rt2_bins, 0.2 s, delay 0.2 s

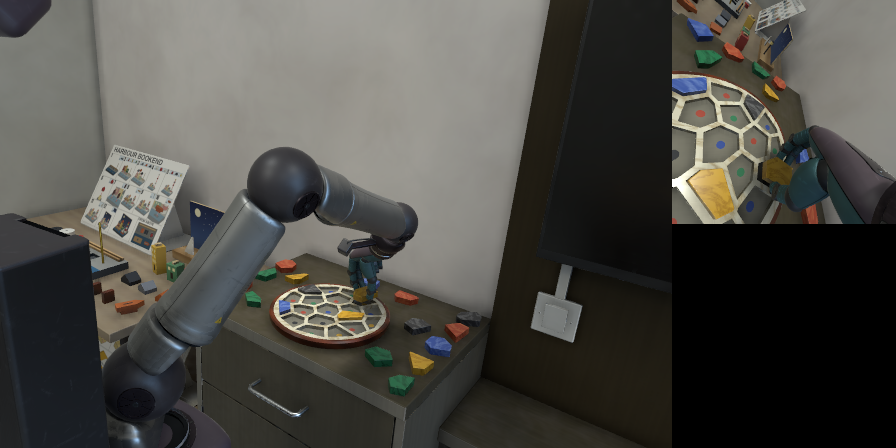R 586 -102 48, 14 -5 -99, 56 83 4, 29, tips 15 24 125, 24 69 125, 7 68 125, -10 43 56, -22 41 51. Base. Camera -351 -512 548, 84 44 -32, 48 -87 6

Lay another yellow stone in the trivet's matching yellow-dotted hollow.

0 127 128 126 127 147 128 216 128 128 128 128 128 128 128 128 128 128 128 128 128 128 128 128 128 128
